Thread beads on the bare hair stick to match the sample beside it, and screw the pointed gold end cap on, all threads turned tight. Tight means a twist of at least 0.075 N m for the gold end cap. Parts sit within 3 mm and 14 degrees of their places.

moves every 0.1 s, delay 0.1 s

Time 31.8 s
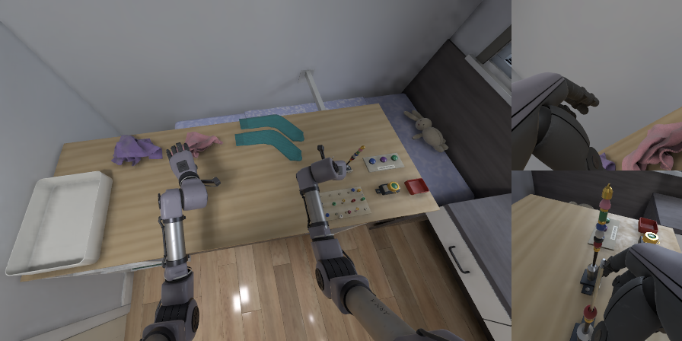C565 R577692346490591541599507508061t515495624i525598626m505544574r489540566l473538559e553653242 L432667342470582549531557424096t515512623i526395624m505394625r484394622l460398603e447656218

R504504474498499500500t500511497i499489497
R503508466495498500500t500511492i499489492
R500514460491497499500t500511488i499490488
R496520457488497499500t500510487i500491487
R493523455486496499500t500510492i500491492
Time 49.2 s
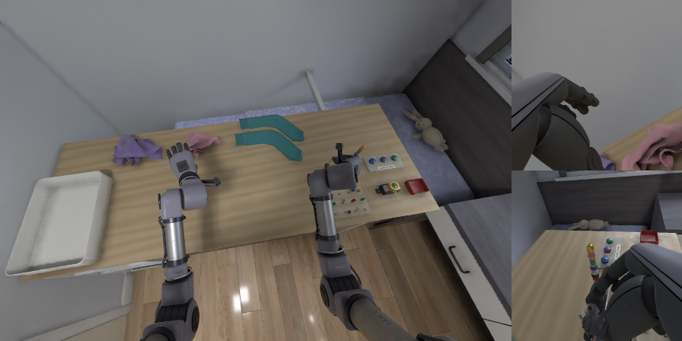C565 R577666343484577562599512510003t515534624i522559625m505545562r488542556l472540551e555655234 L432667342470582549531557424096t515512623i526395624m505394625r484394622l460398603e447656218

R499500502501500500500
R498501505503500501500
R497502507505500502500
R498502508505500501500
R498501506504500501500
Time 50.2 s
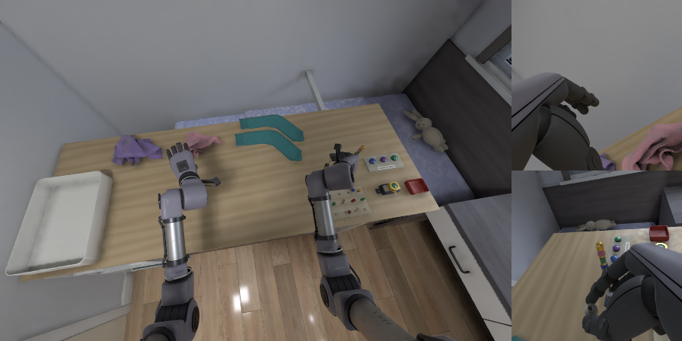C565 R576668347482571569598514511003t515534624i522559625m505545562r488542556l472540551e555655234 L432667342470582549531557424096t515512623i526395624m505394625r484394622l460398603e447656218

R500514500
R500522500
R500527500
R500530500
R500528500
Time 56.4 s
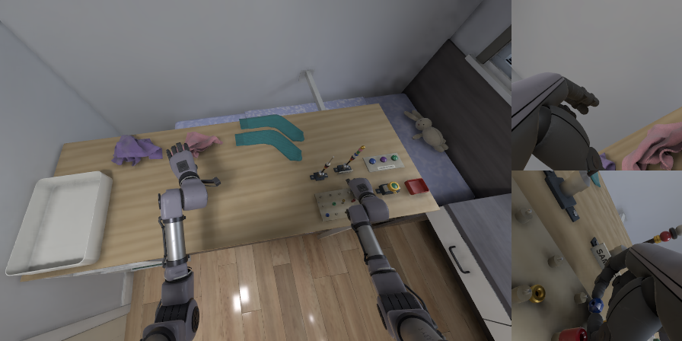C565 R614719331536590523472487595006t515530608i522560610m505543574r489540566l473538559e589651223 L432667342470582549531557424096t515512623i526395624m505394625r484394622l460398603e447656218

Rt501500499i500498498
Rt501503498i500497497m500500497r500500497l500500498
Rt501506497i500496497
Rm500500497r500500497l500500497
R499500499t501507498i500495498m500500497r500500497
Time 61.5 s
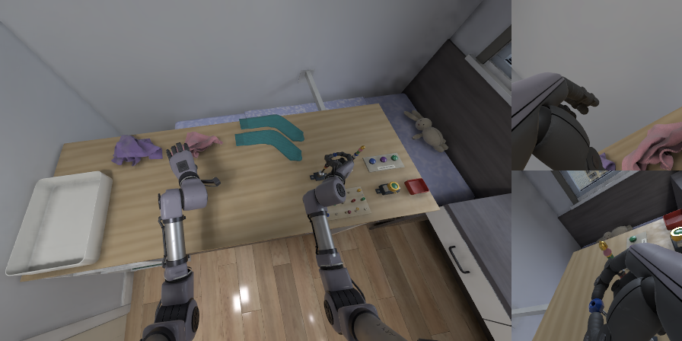C565 R576670350484543589598514511005t515531608i522558609m505544563r488542556l472540551e557657224 L432667342470582549531557424096t515512623i526395624m505394625r484394622l460398603e447656218

R500507500
R500510500
R500515500
R500521500
R500525500
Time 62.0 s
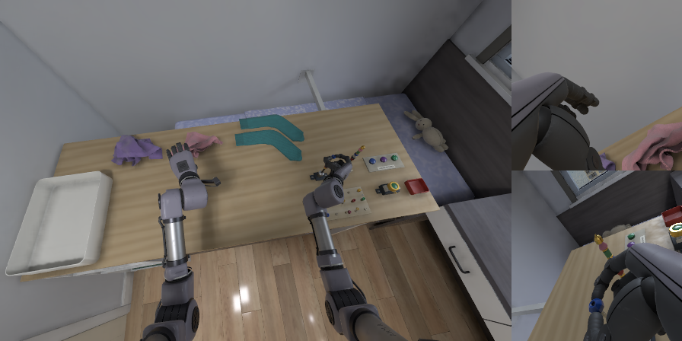C565 R576676350484543589598514511005t515531608i522558609m505544563r488542556l472540551e558657224 L432667342470582549531557424096t515512623i526395624m505394625r484394622l460398603e447656218

R500525500
R500521500
R500513500
R500506500
hold
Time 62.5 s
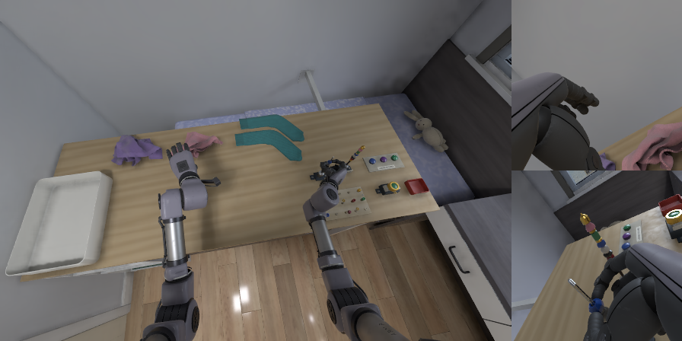C565 R576686350484543589598514511005t515531608i522558609m505544563r488542556l472540551e559657225 L432667342470582549531557424096t515512623i526395624m505394625r484394622l460398603e447656218

R500500500
hold
Rt500503499i500497499
Rt499500500i500499500
Rt500499500i500501500
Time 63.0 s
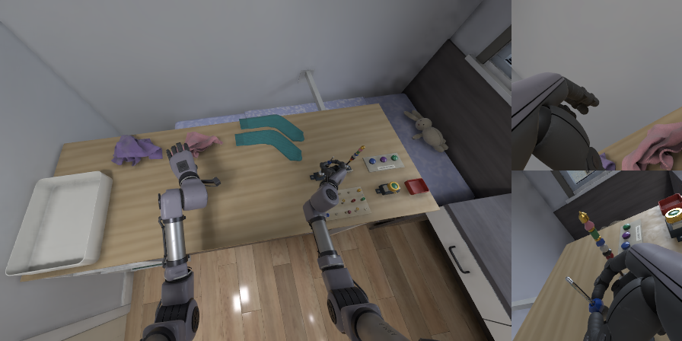C565 R576686350484543589598514511006t515531608i522559610m505544563r488542556l472540551e559657225 L432667342470582549531557424096t515512623i526395624m505394625r484394622l460398603e447656218

hold
Rt501499500i500501500
Ri500501500
Rt500495500i500504499
Rt500496500
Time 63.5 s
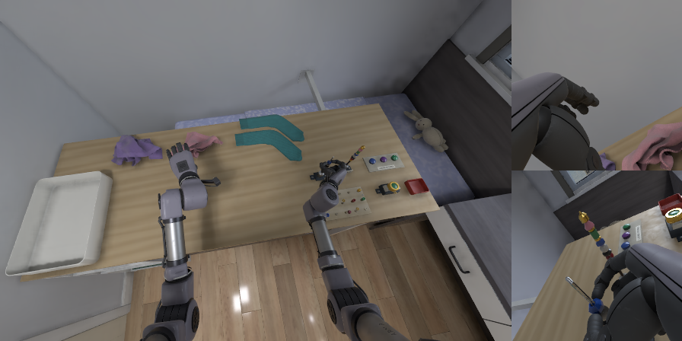C565 R576686350484543589598514511009t515529608i522561610m505544563r488542556l472540551e559657225 L432667342470582549531557424096t515512623i526395624m505394625r484394622l460398603e447656218

Rt500498500i500504500m500499503r500499502l500499502
Rt500501500m500500506r500499505l500499504
Rm500499507r500499506l500498505
Rm500500506r500499506l500499505
R501500496m500500505r500499505l500499504
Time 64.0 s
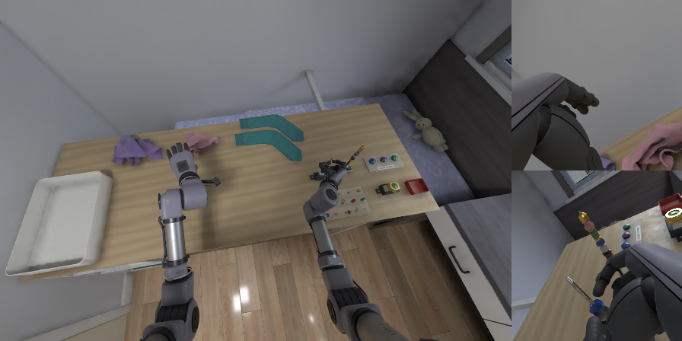C565 R576686350484543589598514511013t515527608i523565609m505543570r489541561l473538556e559657225 L432667342470582549531557424096t515512623i526395624m505394625r484394622l460398603e447656218

R503500488
R507502480498502500500r500500502
R510505474493506499500m500500501
R511507475489510499500
R510509479487512499500
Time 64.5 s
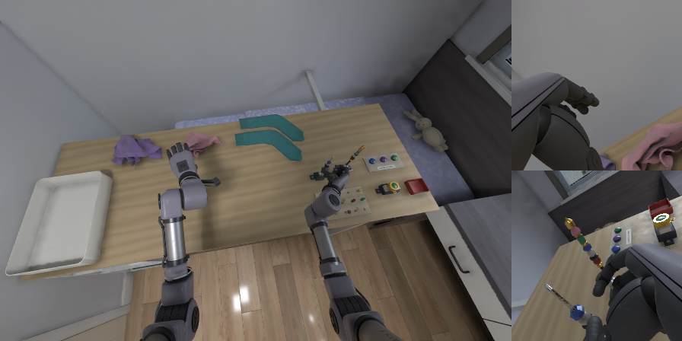C565 R579687341489548587599513505013t515527608i523565609m505544574r489540566l473537559e559657218 L432667342470582549531557424096t515512623i526395624m505394625r484394622l460398603e447656218

R510511482486512500500
R510511484485512500500
R510511486485512501500
R508510487486513502500
R508510487486513502500
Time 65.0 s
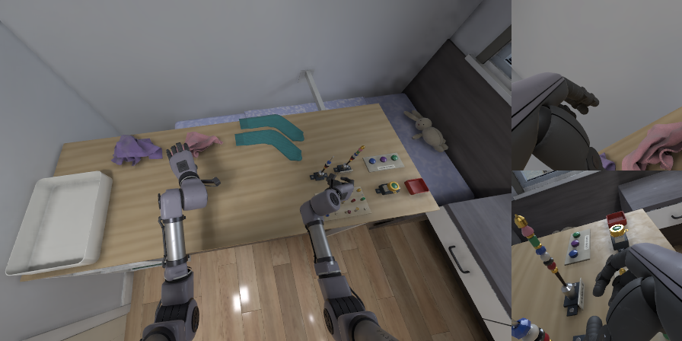C565 R585693332505568573598512482013t515527608i523565609m505544574r489540566l473537559e555657222 L432667342470582549531557424096t515512623i526395624m505394625r484394622l460398603e447656218

R508509487485512502500
R508509488486512503500
R508509488486512504500
R508510488486512505500
R509509488487512505500
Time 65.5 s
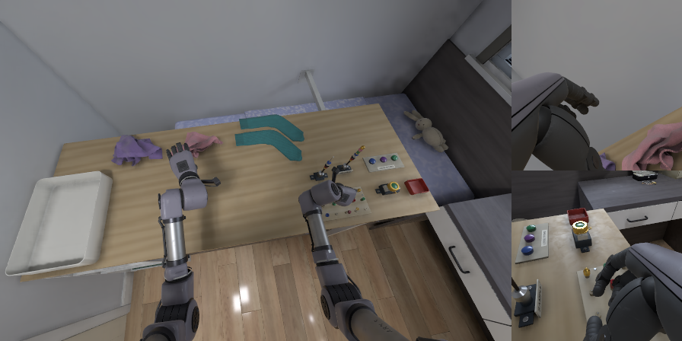C565 R589699324515584552590510458013t515527608i523565609m505544574r489540566l473537559e556656230 L432667342470582549531557424096t515512623i526395624m505394625r484394622l460398603e447656218

R510510488487512505500
R510511487487512506500
R510512487487512507500
R510514487488512507500
R510518489489511507500
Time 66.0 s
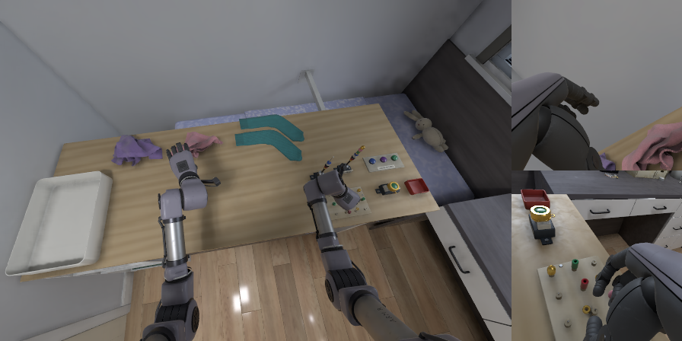C565 R594705317513595528578507438013t515527608i523565609m505544574r489540566l473537559e560654239 L432667342470582549531557424096t515512623i526395624m505394625r484394622l460398603e447656218

R509520493490510507500
R506516498493507505500
hold
hold
R500500499
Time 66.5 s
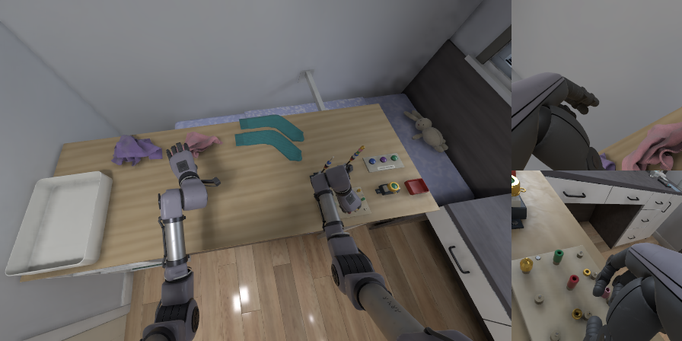C565 R605707310508599515569505428013t515527608i523565609m505544574r489540566l473537559e571646242 L439662338470582549531557424096t515512623i526395624m505394625r484394622l460398603e455650214

hold
R501503502
R503510505
R504515507
R503516505
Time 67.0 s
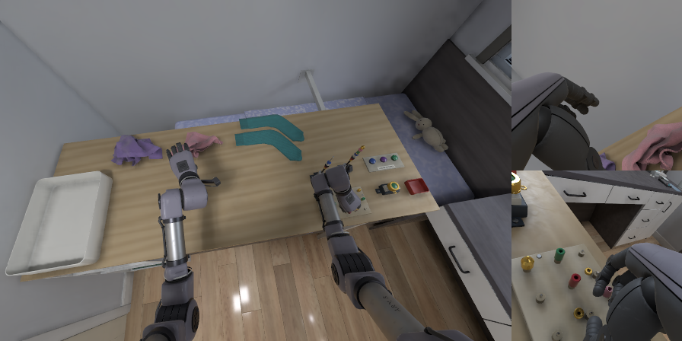C565 R598715315508599515569505428013t515527608i523565609m505544574r489540566l473537559e563650248 L432667342470582549531557424096t515512623i526395624m505394625r484394622l460398603e447656218

R502515503
R500511501
R500506500
hold
hold
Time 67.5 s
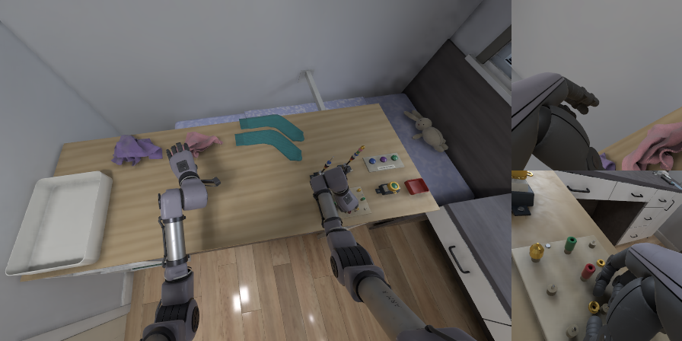C565 R599721316508599515569505428012t515527608i523565609m505544574r489540566l473537559e563649251 L432667342470582549531557424096t515512623i526395624m505394625r484394622l460398603e447656218

Ri500501501
hold
Rt501503500i500498501
Rt501505501i500496501
hold
Rt500503500i500496500
Rt500502500i500495500
hold
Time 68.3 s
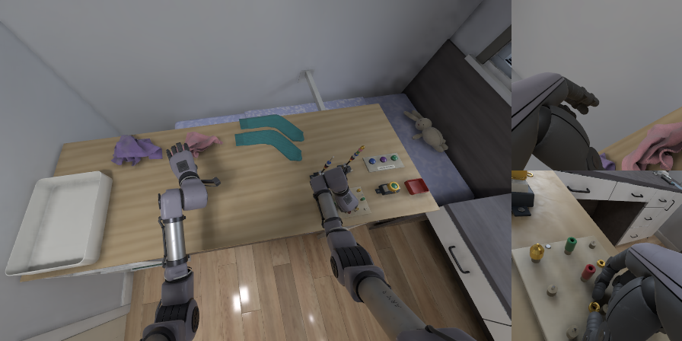C565 R606715312508598515569505428005t516532608i522560609m505544574r489540566l473537559e570644247 L439662338470582549531557424096t515512623i526395624m505394625r484394622l460398603e455650214

Rt500502500i500496501
Rt500503500i500496500
Rt500499500i500499500
Rt500502498i500498498m500500499r500500499
Rt500503498i500497498m500500497r500500497l500501498
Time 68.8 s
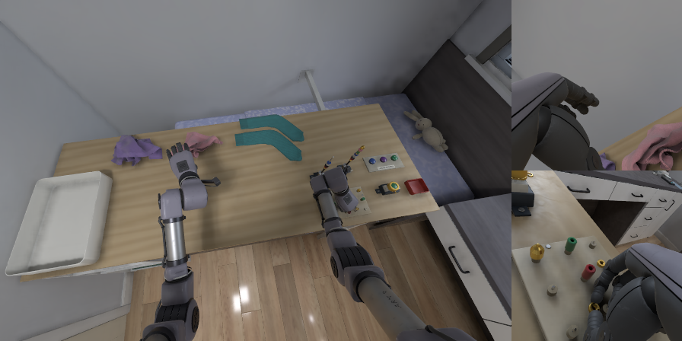C565 R606715312508598515569505428002t516533608i522556609m505544574r489540566l473537559e570644247 L439662338470582549531557424096t515512623i526395624m505394625r484394622l460398603e455650214

Rt501505498i500496498l500500497
Rt501504499m500500497r500500497
Rm500500497r500500497l500500498
Rm500500497r500501498
Rm500500497r500501498l500501499
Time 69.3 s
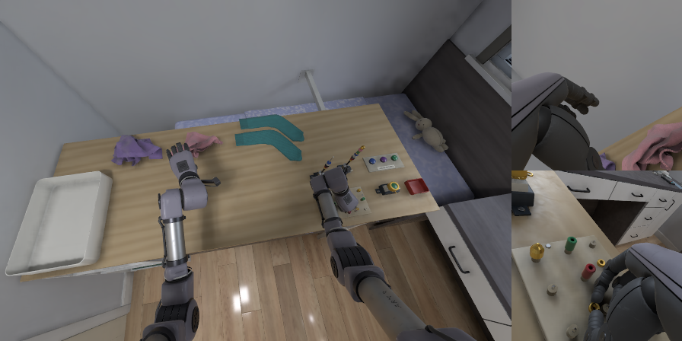C565 R599721316508598515569505428001t516534608i522556609m505544569r489540561l473538556e563649251 L432667342470582549531557424096t515512623i526395624m505394625r484394622l460398603e447656218

hold
R500499500
R500496500
R500491500l500501499
R500485500500499500500i500497499m500500499r500501499l500501498
